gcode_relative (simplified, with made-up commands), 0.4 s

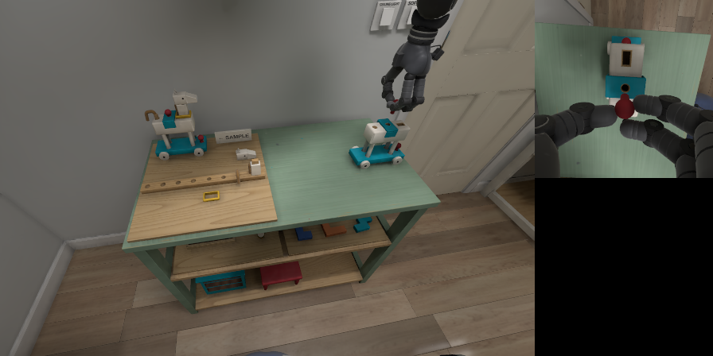R 777 -402 220, 0 -1 -100, -99 -15 0, 9, tips 0 -19 159, 15 19 160, -15 7 159. Camera 136 -8 589, 68 -1 -73, -2 -100 0

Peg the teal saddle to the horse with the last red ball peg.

G91 G1 X-0.3 Y-0.6 Z-9.3 A0.0 B0.0 C0.0 S0.0
